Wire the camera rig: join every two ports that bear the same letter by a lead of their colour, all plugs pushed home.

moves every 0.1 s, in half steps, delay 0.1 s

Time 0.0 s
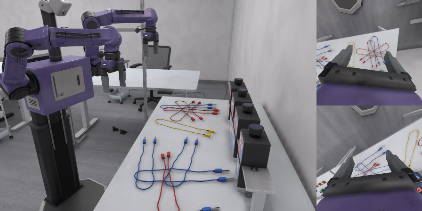C522 R450580501500600500554500584094e370526477 L487562615500600500554500584094e408512588

hold
R500496500 L500496500
R500484500e500484500 L500484500e500484500
R500466500e500466500 L500466500e500466500
R500448500e500450500 L500448500e500450500
R498434500e498442502 L498434500e499442504
R498432500e499442504 L498432500e499442504
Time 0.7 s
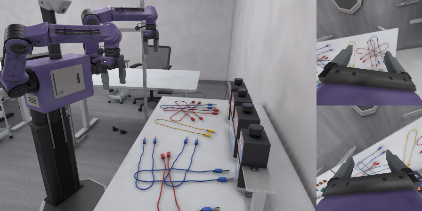C522 R451575501500600500554500584094e370522477 L488558615500600500554500584094e408508588

R500438500e498444502 L500438500e498444502
R500444500e500446502 L500444500e500446500
R500448500e500446500 L500448500e500446500
R500448500e500446500 L500448500e500446500
R500448500e500446498 L500448500e500446500
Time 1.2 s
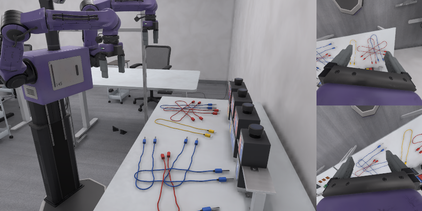C522 R450562501500600500554500584094e370510478 L487545615500600500554500584094e408496589

R500452500e502448498 L500452500e502446498
R500464500e501454496 L500464500e501452494
R500480500 L500480500
hold
hold
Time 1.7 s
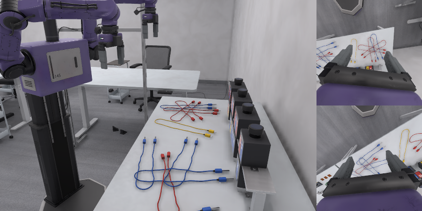C522 R450554501500600500554500584094e370501477 L487536615500600500554500584094e408486588

hold
hold
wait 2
L500502500
L500512500501500504500
L500528502502500512500e516496514
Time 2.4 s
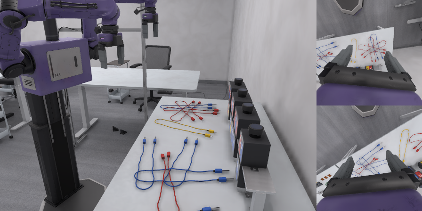C522 R450554501500600500554500584094e370500477 L487536615500600500554500584094e408486588

L501550504503500520500e530494524
L501572506506502527500e541494537
L499594504507504533500e553496545
L494610501510508539500e564500556
L489622495510512543500e574504566
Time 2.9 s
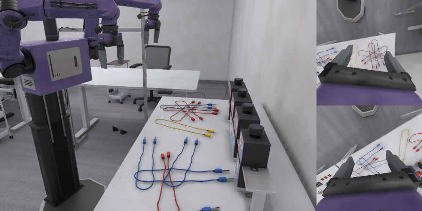C522 R450554501500600500554500584094e370500477 L487547616486599503554505584094e414485593

L484628490510516543500e581510575
L481632482510520539500e587518585
L482630472507526533500e590528592
L482626460502530528500e589540599
L487618447497534519500e587552605
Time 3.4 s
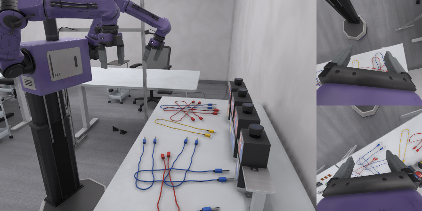C522 R450554501500600500554500584094e370500477 L485573614459590513560516578094e431488608

L493606436491534507500e582562610
L502590425483532496500e574572613
L510574416478526487500e564582614
L522554410471520478500e554590612
L534534410468512470500e542596609
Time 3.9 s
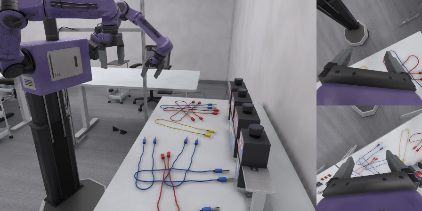C522 R450554501500600500554500584094e370500477 L483594601457588518575525561094e448500630

L545514417464504463500e529600605
L555496428466498458500e518602600
L561480443468490456500e509600592
L565468461469484454500e499594581
L570462478474480455500e492588572
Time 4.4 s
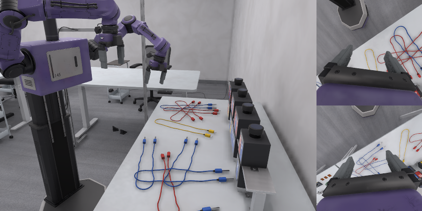C522 R450554501500600500554500584094e370500477 L492598585480598498583518553094e455520650

L568458495476478457500e487580562
L563456505481476462500e485570553
L556460512483476468500e484556543
L545466516488480473500e486540530
L532476514491484481500e489530522
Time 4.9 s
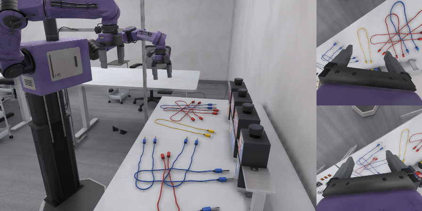C522 R450554501500600500554500584094e370500477 L506590583510598481577504563094e452536662

L517484508
hold
hold
hold
L500500500
R501500496498502498500
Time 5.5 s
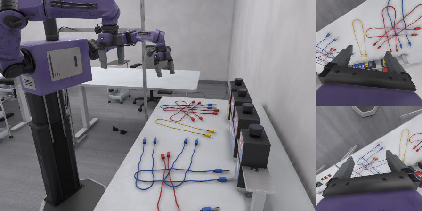C522 R450554501500600500554500584094e370500477 L510586584520596479573500569094e451540665

R507504489495504495500
R515508476491508491500
R527512462486512486500
R537514446479516479500e499508490
R549516433474520469500e498510484
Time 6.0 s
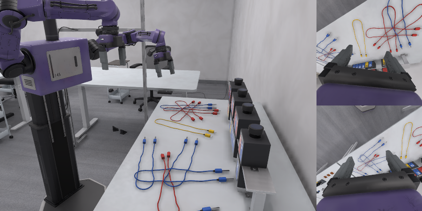C522 R453555497505600494558502582094e370500477 L510586585520596479573500569094e451540665

R560514423470522462500e495510480
R569508416469522454500e493510481
R577502413470522448500e493510479
R583494414471520439500e491512477
R590484419474516431500e490514473
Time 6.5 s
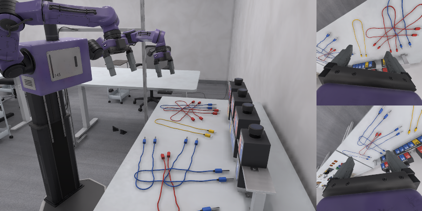C522 R466557481530591472570499572094e369502473 L510586585520596479573500569094e451540665

R593476430477508424500
R593466447485498421500
R589456469491486419500e481518466
R580446493499474419500e475518463
R565440515507460422500e468518460
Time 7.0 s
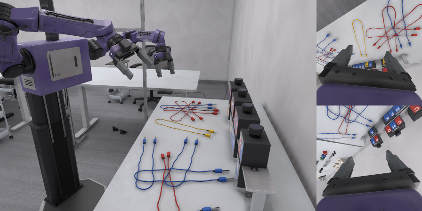C522 R483552469566564461566475570094e367506467 L510586585520596479573500569094e451540665

R543436534512446430500e459520455
R517438546516436441500e449524451
R485444551514430456500e438526448
R456458547512426470500e428530447
R428476536506426487500
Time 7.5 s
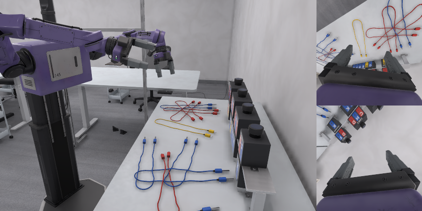C522 R491539475597524498515446583094e358509459 L510586585520596479573500569094e451540665

R404504523498430502500e416536451
R386532506492438517500e413540454
R373560485486446530500e411544458
R365588462480458543500e414546466
R360608441473468552500e417548471
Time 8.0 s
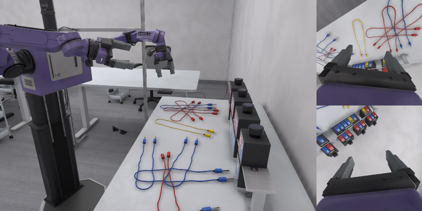C522 R471542478587530540480447582094e342516449 L510586585520596478573500569094e451540665

R360620421470482557500e422548477
R359624403466492561500e427548482
R361622390464504562500e432546487
R366614379462512560500e438548490
R371602375462520558500e445546494
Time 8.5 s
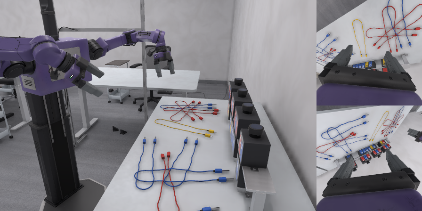C522 R443566461564568537491459591094e325526444 L510586584520596479573500569094e451540665

R380588375463526554500e451542497
R388574380464528547500e457540498
R398560389467528541500e462536499
R409546402469528535500
R422534418474524528500
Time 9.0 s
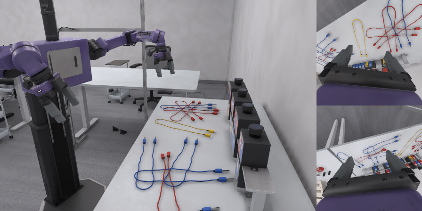C522 R420582437541591508517484597094e315535443 L510586584520596479573500569094e451540665

R438524434477520521500
R453516452484516516500
R470510470489512510500
hold
R495502493496502503500
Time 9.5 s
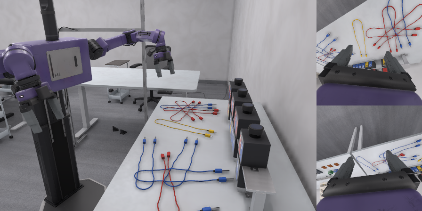C522 R409586426529595492531499595094e310539444 L510586585520596479573500569094e451539665

R498500498
R500500500
hold
hold
B503500502
B511500508
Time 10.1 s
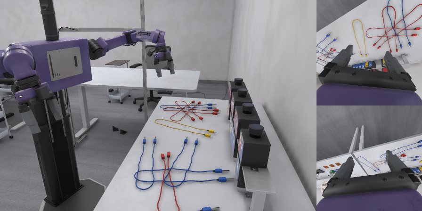C522 R409586425528595491531500595094e310539444 L510586585520596479573500569094e451539665

B523500516
L506504497500500500500 B535501525
R512504497 L510506497 B546501532
L510506499 B554502538
B561502541
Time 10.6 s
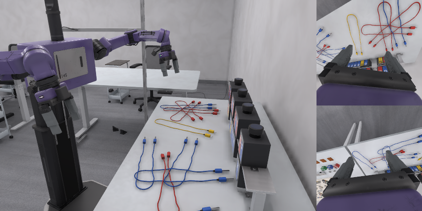C522 R429586422529595492525500597094e331539435 L520586588522595480568500573094e456540665

R502500502 B565503545
R502500502 B567503545
B566503546
B563503542
B557502539
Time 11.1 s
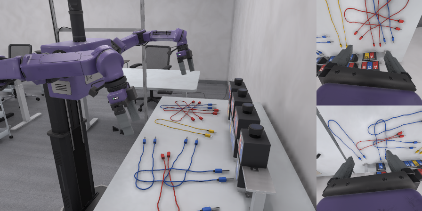C522 R484586421530596497509500600094e384539417 L546586600525596484555500583094e470540665

B550502533
B540501527
B529501520
B517501511
R490496498 L492496498
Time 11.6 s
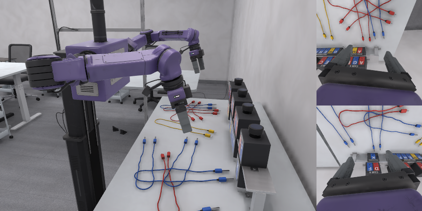C522 R522587426529596501497500600094e423539410 L563587610526596487545500589094e480540666

hold
hold
L498498500
hold
hold
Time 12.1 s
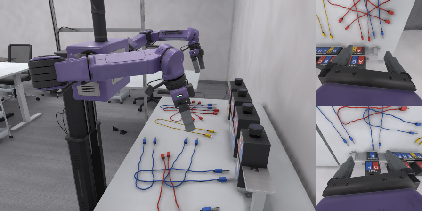C522 R523586426530595501496500600094e425539410 L563586610527595487545500589094e480540666

hold
hold
hold
hold
hold
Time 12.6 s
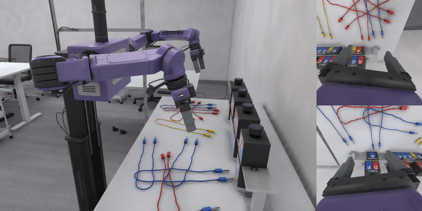C522 R523586426530595501496500600094e425539410 L563586611526596487545500590094e480540666

B500500500 E499500
E485508
E459523
E429539
E412548
